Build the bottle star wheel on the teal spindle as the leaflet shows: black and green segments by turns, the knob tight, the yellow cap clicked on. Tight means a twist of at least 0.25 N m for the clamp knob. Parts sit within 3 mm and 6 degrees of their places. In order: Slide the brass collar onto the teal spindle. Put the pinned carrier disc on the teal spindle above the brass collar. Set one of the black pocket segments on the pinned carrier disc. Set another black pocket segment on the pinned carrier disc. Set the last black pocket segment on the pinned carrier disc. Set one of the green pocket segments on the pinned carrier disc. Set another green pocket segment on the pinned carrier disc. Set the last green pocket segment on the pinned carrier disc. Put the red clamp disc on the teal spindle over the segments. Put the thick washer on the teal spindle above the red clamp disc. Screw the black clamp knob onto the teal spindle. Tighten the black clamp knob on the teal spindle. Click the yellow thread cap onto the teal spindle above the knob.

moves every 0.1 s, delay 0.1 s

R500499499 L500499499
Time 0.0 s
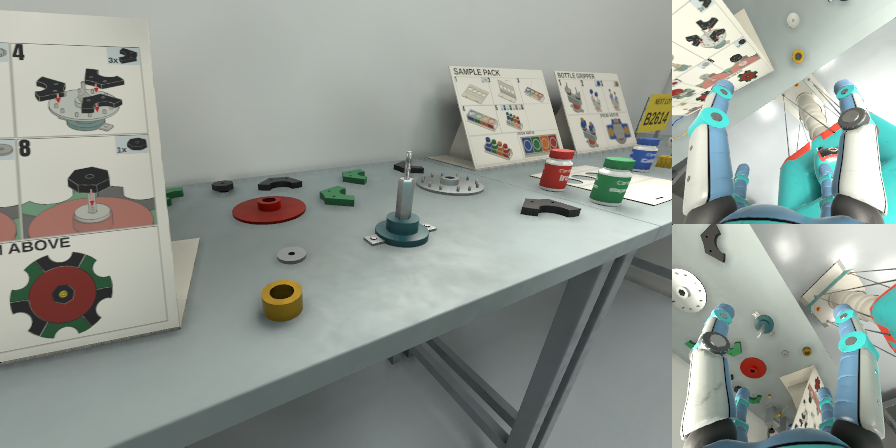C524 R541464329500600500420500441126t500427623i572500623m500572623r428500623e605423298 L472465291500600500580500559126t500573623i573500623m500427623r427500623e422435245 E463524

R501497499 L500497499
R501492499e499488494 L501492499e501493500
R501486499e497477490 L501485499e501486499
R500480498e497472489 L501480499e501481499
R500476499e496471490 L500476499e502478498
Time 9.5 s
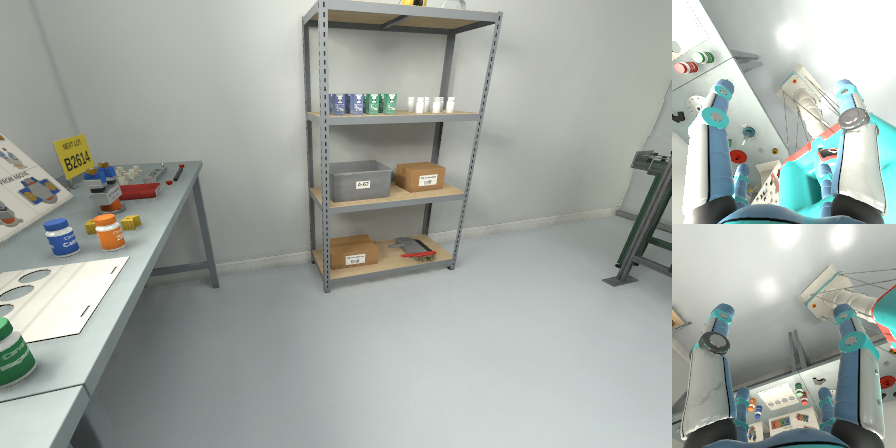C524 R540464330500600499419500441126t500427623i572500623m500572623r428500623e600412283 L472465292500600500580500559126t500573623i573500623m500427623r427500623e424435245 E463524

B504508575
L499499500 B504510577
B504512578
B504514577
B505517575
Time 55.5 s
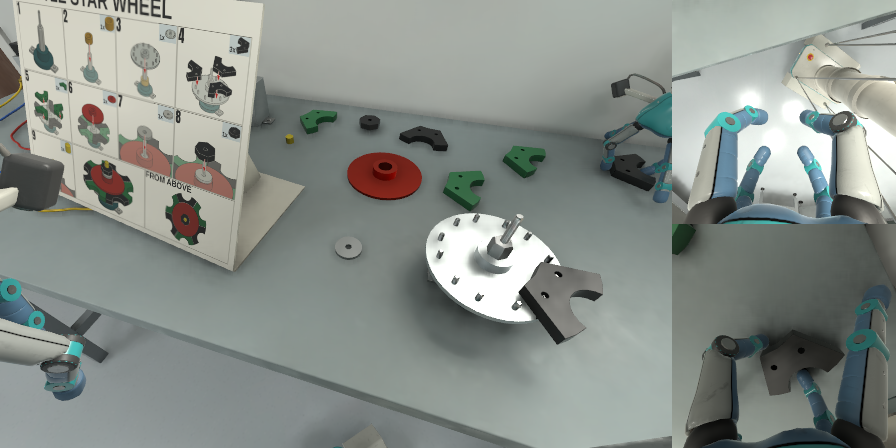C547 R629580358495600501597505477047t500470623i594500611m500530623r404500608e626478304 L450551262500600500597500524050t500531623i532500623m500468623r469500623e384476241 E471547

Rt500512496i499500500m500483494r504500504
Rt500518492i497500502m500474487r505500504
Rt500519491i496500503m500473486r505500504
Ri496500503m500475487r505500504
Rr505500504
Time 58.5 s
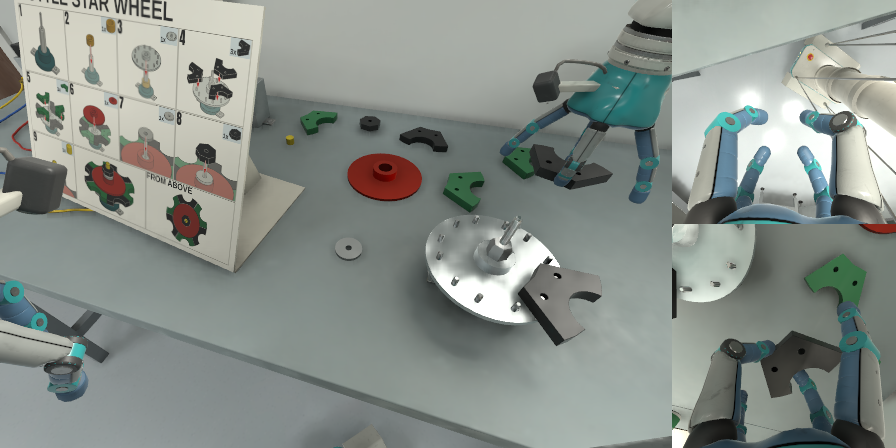C547 R573559327498600497563504577030t500478622i576500622m500522621r424500621e627462304 L450551262500600500597500524050t500531623i532500623m500468623r469500623e384476241 E471547

R470494483499483501500
R470497483500483501500
R471501483500483500500
R473505484499483500500
R476508486499485500500
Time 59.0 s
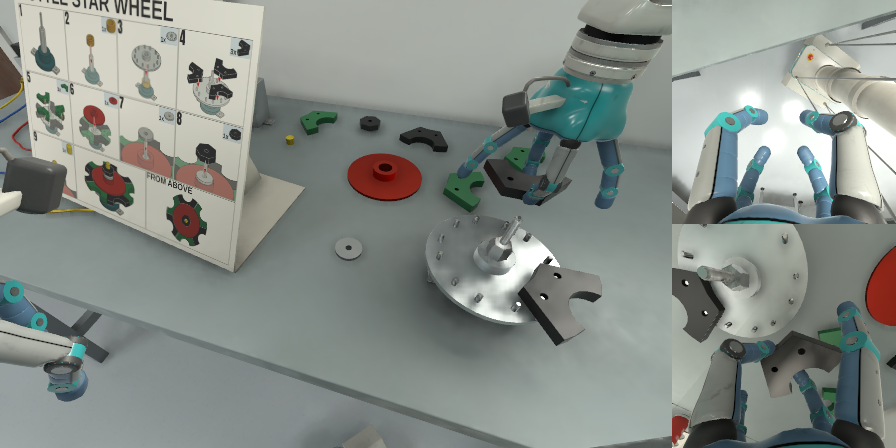C547 R556558318499600496535505594030t500478622i576500622m500522621r424500621e621470310 L450551262500600500597500524050t500531623i532500623m500468623r469500623e384476241 E471547

R482508490500489500500
R489505493500492500500
R495502496
hold
hold
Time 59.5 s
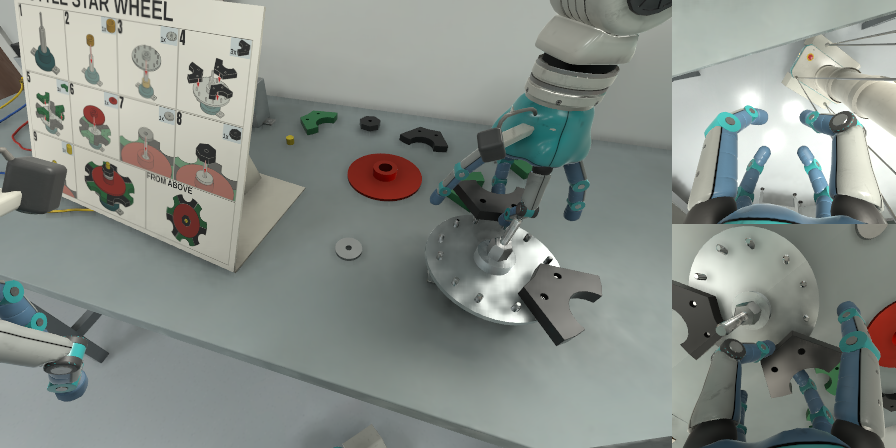C547 R549561314499600495519505598030t500478622i576500622m500522621r424500621e615478315 L450551262500600500597500524050t500531623i532500623m500468623r469500623e384476241 E471547

hold
R501503498
R501507497500501500500
R501507497
R500506498
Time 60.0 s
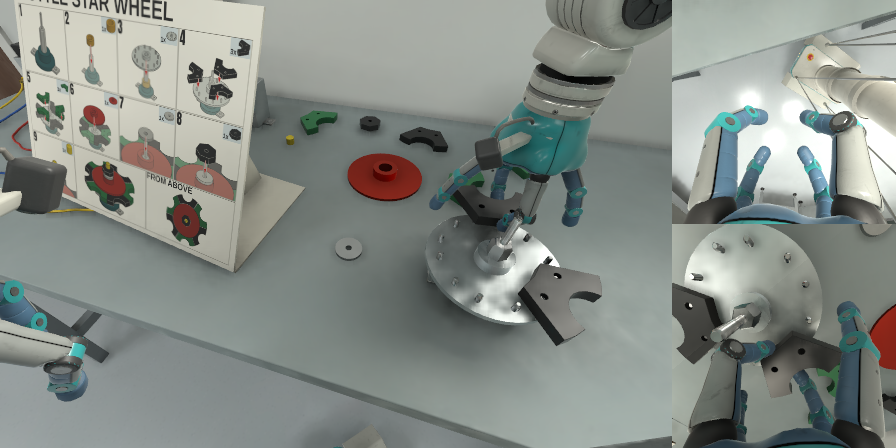C547 R550564314499600495520505598030t500478622i576500622m500522621r424500621e615479315 L450551262500600500597500524050t500531623i532500623m500468623r469500623e384476241 E471547

R500506499
R500506500
hold
hold
hold
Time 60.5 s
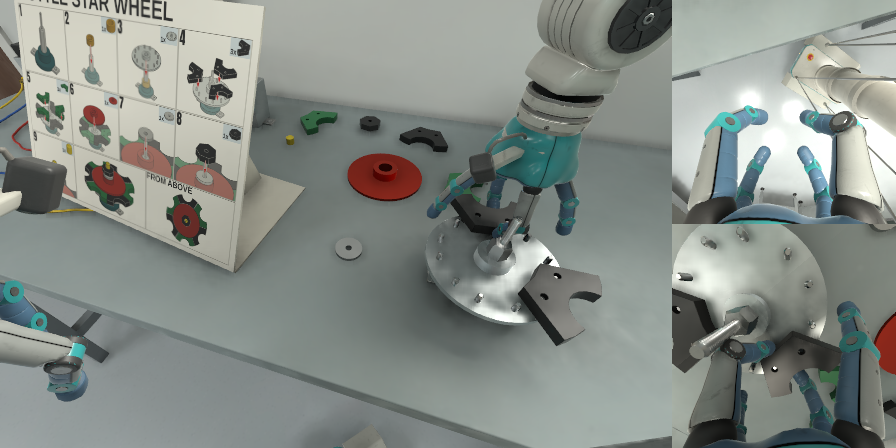C547 R550567313499600495520505598030t500478622i576500622m500522621r424500621e615482315 L450551262500600500597500524050t500531623i532500623m500468623r469500623e384476241 E471547

Rt500509496m500487495
Rt500501500m500499500
Rt500498500m500501500
Rt500497500m500502500
Rt500497500m500502500
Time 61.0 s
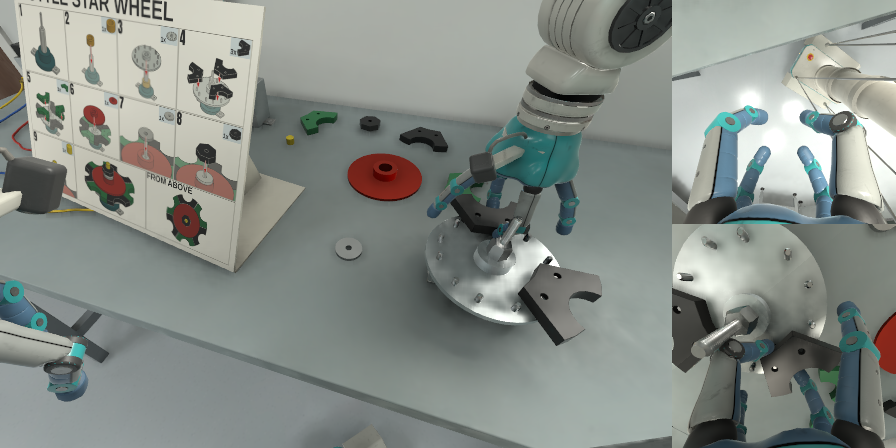C547 R550567313499600495520505598034t500476622i576500622m500524622r424500621e615482315 L450551262500600500597500524050t500531623i532500623m500468623r469500623e384476241 E471547

Ri501500499m500502500r499500499
Ri503500499m500502500r497500499
Rt500498500i511500494m500503500r490500495
Rt500498501i512500493m500503501r485500492
Rt500497501i511500493m500503501r487500491
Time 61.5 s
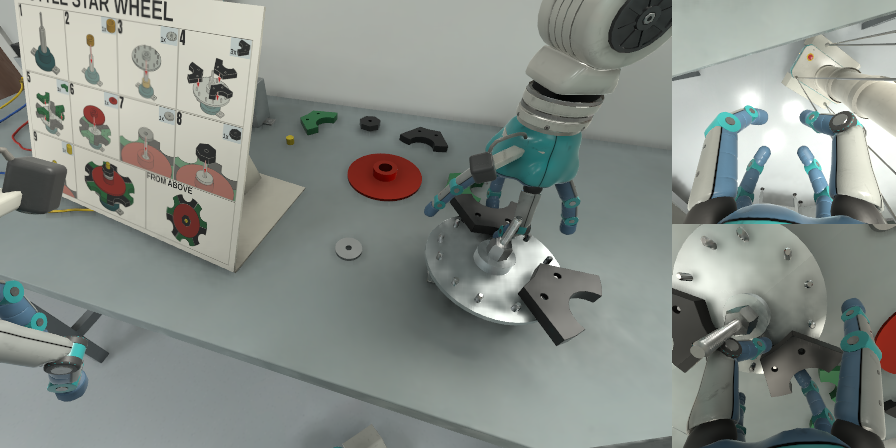C547 R550567313499600495520505598040t500473622i582500619m500527622r418500619e615482315 L450551262500600500597500524050t500531623i532500623m500468623r469500623e384476241 E471547

R501494499i510500493r490500492
R501485499i509500493r496500496e502489501
R500478507501501500500t500497500m500503500e503483502
R499476521501503500500e502482502
R499479535501505500500
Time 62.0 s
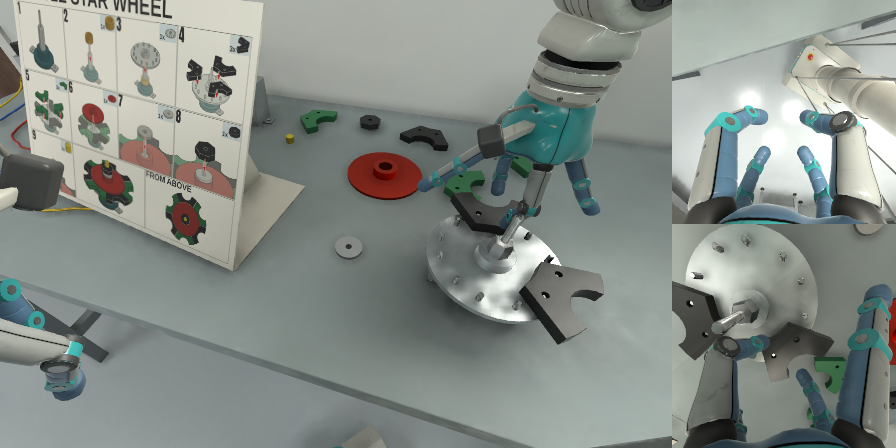C547 R550560316499600495522505598047t500469623i595500610m500530623r409500613e615477315 L450550262500600500597500524050t500531623i532500623m500468623r469500623e384476241 E471547

R499486545501507499500
R499493549502508499500i501500499
R499498550502508499500
R499502550502507499500
R499506549502507499500i502500498
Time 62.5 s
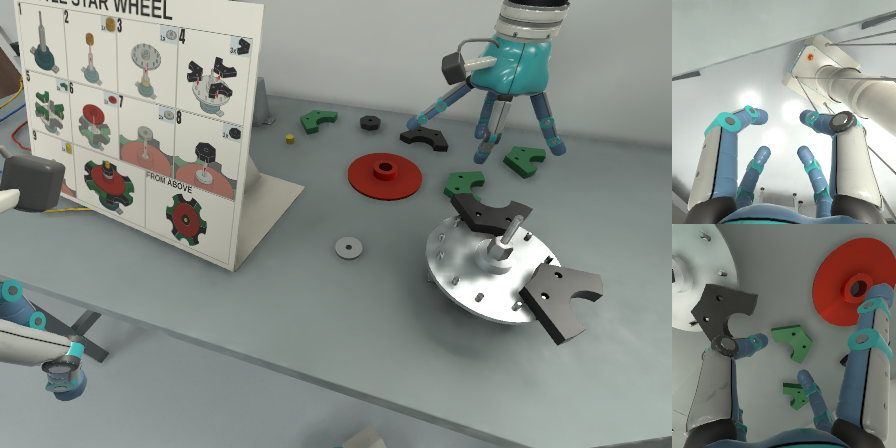C547 R549556342500600498535502594050t500468623i595500610m500531623r409500613e612474318 L450551262500600500597500524050t500531623i532500623m500468623r469500623e384476241 E471547

R499511549502508499500
R499515548502508499500
R499517547503508499500
R500519546503508499500
R500520544503507499500
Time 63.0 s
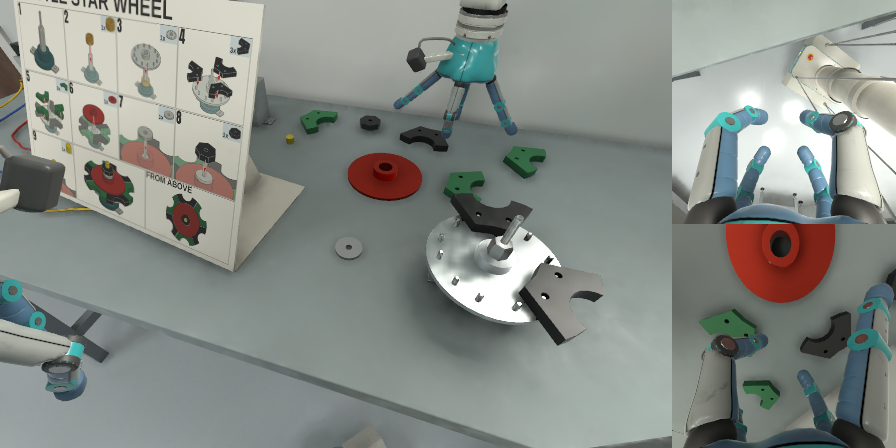C547 R548564369502600501548498588050t500468623i595500610m500531623r409500613e600482324 L450551262500600500597500524050t500531623i532500623m500468623r469500623e384476241 E471547

R499520541502507500500
R499517533502506500500
R500512523502504499500
R501506514502502499500
hold
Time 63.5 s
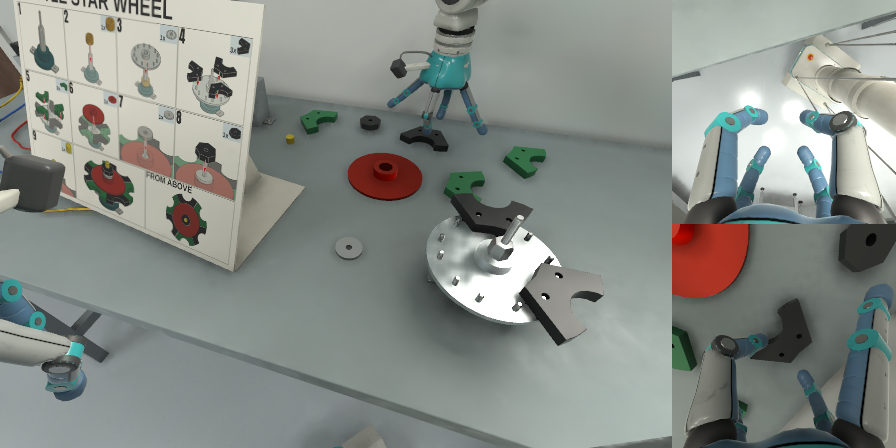C547 R548573387503600503557495582050t500468623i595500610m500531623r409500613e582491328 L450551262500600500597500524050t500531623i532500623m500468623r469500623e384476240 E471547

hold
R500499499
hold
R500503499
R500509499
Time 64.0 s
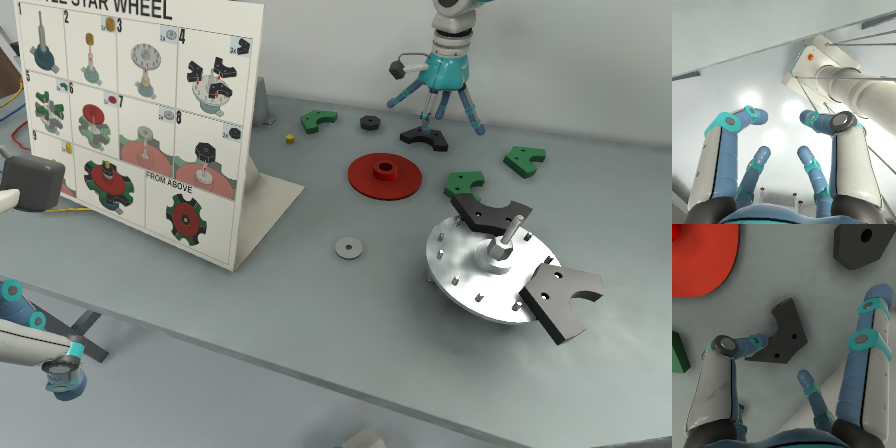C547 R548574388503600504557495582050t500468623i595500610m500531623r409500613e580492328 L450551262500600500597500524050t500531623i532500623m500468623r469500623e384476241 E471547

R500514498
R500515498
R500510499
R500503499
hold
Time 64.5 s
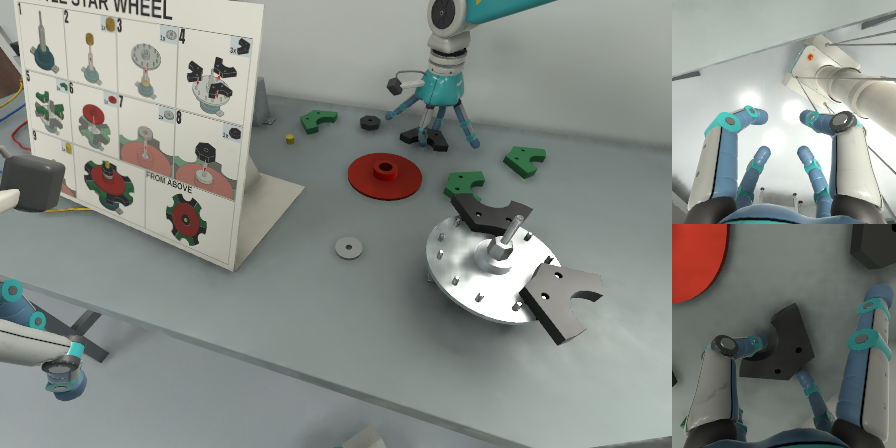C547 R548580388503600504557495582050t500468623i595500610m500531623r409500613e577496327 L450551262500600500597500524050t500531623i532500623m500468623r469500623e384476241 E471547

R501500500
Rt500508500i501500499m500492500r494500495
Rt500502500m500497500
Rt500509497i499500500m500487496r497500497
Rt500515494i498500502m500477490r502500501
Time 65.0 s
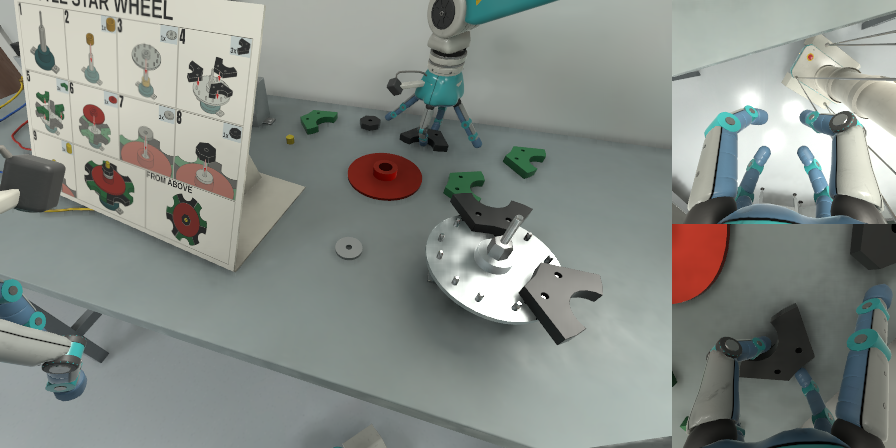C547 R548580388503600504557495582042t500472623i594500610m500527623r405500610e577496328 L450551262500600500597500524050t500531623i532500623m500468623r469500623e384476241 E471547

Rt500520492i496500503m500472486r505500504
R500498499i495500504m500478488r505500504
Rt500517492i495500504m500477488r505500504
Ri495500504r506500504
Rr506500504
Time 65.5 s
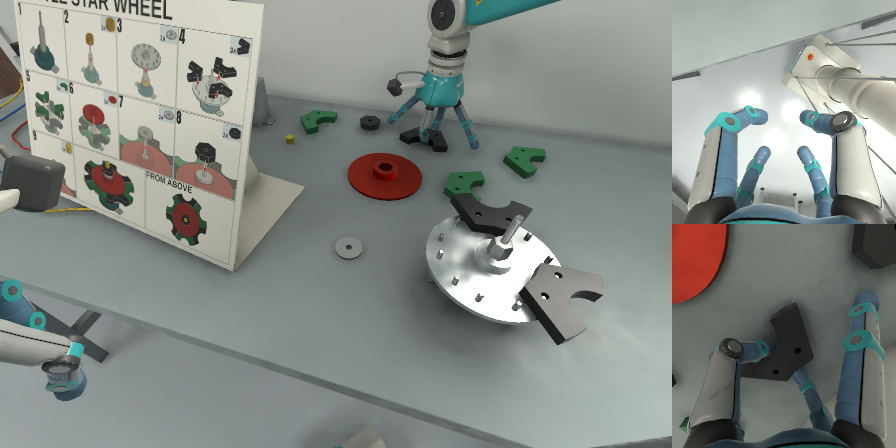C547 R548581388503600504557495582030t500477621i588500616m500521621r411500615e577496327 L450551262500600500597500524050t500531623i532500623m500468623r469500623e384476241 E471547

Rr506500504
Rr506500503
R500493499r506500503
R500483500
R497471496500501500500r505500502
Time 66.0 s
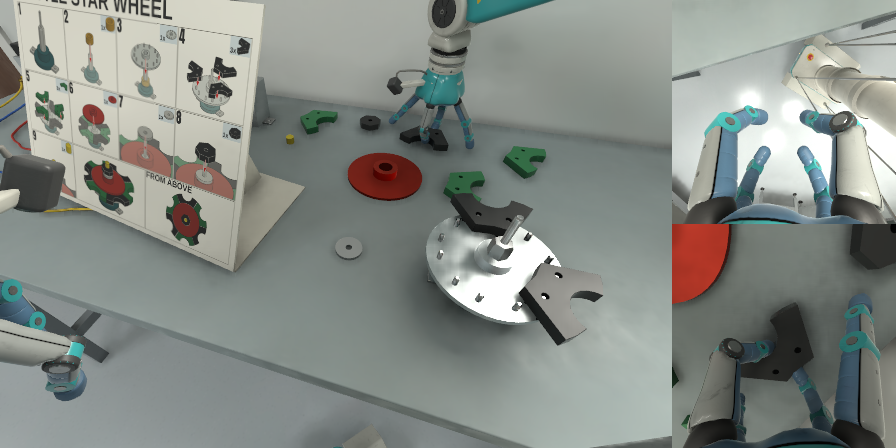C547 R548579387503600504557495582030t500477621i585500617m500521621r420500620e577496327 L450551262500600500597500524050t500531623i532500623m500468623r469500623e384476240 E471547

R489461489500503501500
R480464479500506501500
R470476470500508500500
R464486464500509500500
R462489462500510500500
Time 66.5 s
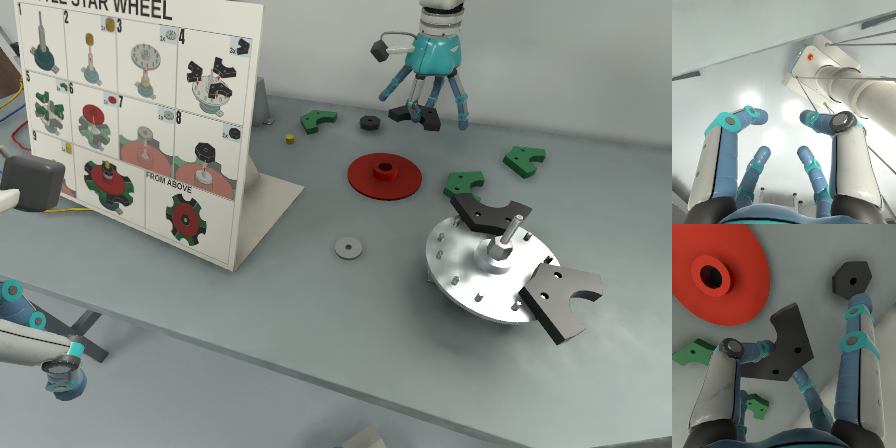C547 R537564377503600504565495576030t500477621i585500617m500521621r424500621e585486329 L450551262500600500597500524050t500531623i532500623m500468623r469500623e384476241 E471547

R464490461500511500500
R465489459500511500500
R469489457500511501500
R475489453499511501500
R483488450499512500500
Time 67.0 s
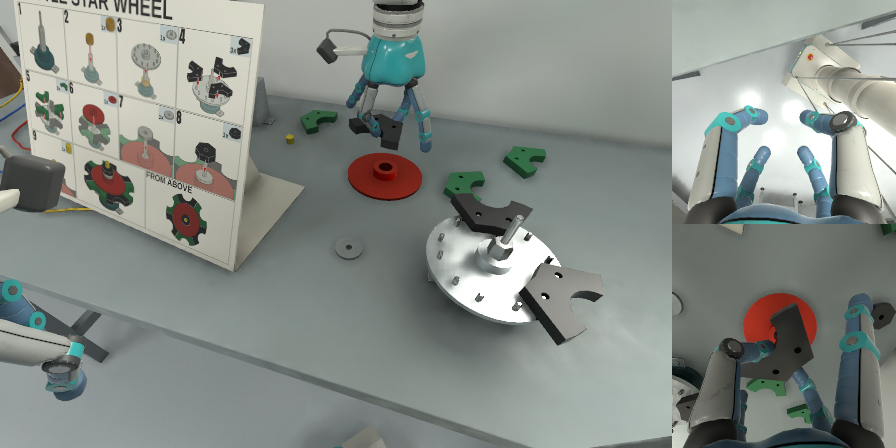C547 R518559355504600504579495561030t500477621i585500617m500521621r424500621e582486330 L450551262500600500597500524050t500531623i532500623m500468623r469500623e384476241 E471547

R491488448500512500500
R500489448500512500500
R508489448500512500500
R514489449500511500500
R519489450499511500500
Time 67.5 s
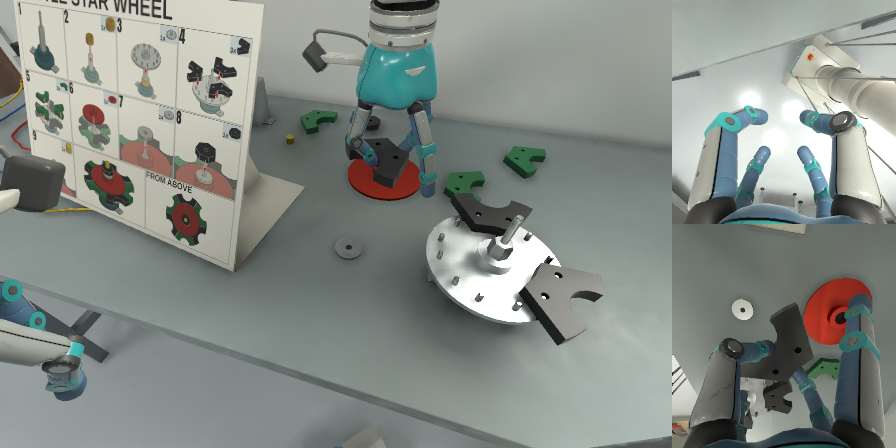C547 R517553327505600503590495543030t500477621i585500617m500521621r424500621e585486329 L450551262500600500597500524050t500531623i532500623m500468623r469500623e384476241 E471547

R521491450499511500500e515500496
R522494450500511500500e511504495
R520504454500512500500e509513493
R517517462500513500500e507521491
R512524473500511500500
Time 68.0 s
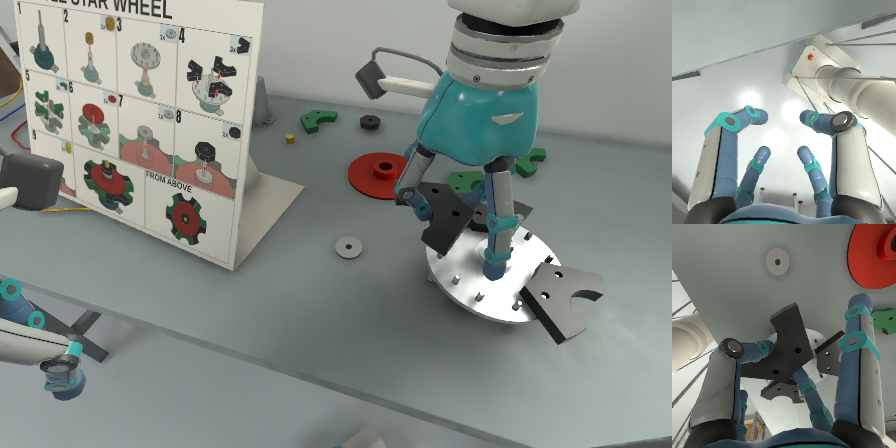C547 R528552301505600502597495522030t500477621i585500617m500521621r424500621e592489326 L450551262500600500597500524050t500531623i532500623m500468623r469500623e384476241 E471547

R506523487500507500500
R502516496499504500500
hold
R500500500500500500500
hold
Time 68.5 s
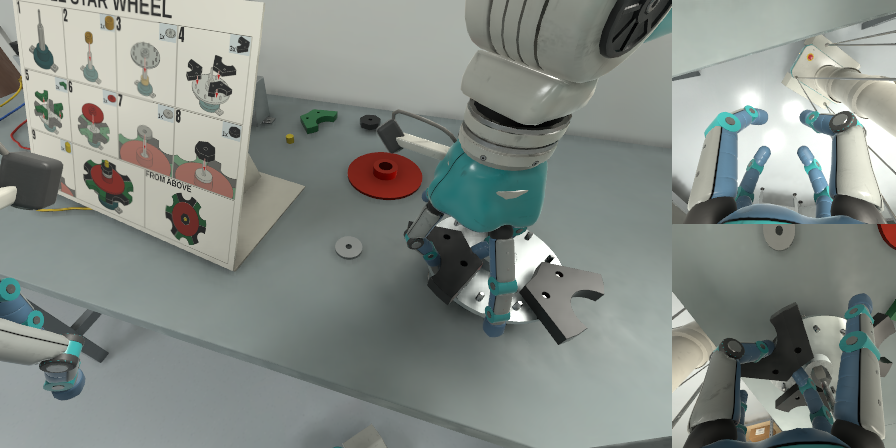C547 R530561295505600500599495513030t500477621i585500618m500521621r424500621e594497322 L450550262500600500597500524050t500531623i532500623m500468623r469500623e384476241 E471547

hold
hold
R501503499
R502507499500499500500
R502508499
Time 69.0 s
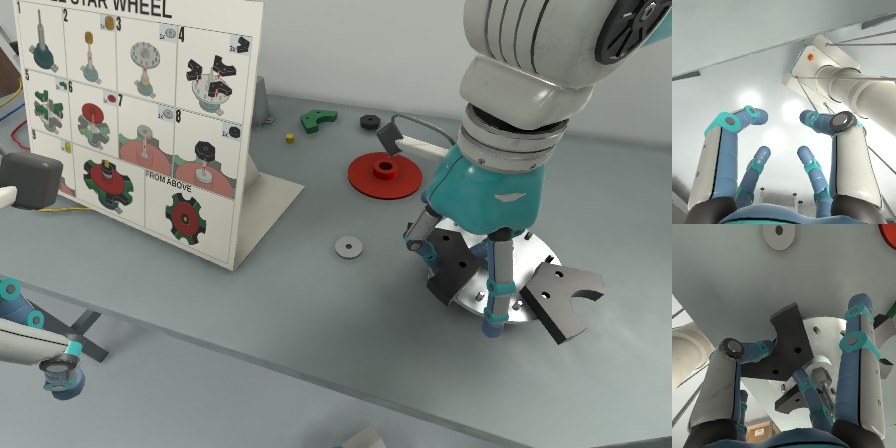C547 R531562296505600500599495513030t500477621i585500618m500521621r424500621e594497322 L450550262500600500597500524050t500531623i532500623m500468623r469500623e384476241 E471547

R501506499
R500506499
R500506499
hold
hold
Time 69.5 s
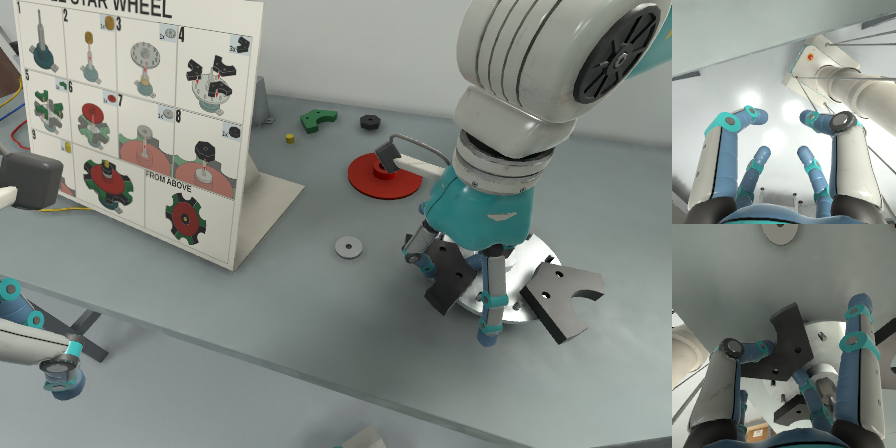C547 R531566295505600500599495514030t500477621i585500618m500521621r424500621e594499321 L450550262500600500597500524050t500531623i532500623m500468623r469500623e384476241 E471547

R501499500
hold
hold
hold
Rt500509496m500488495
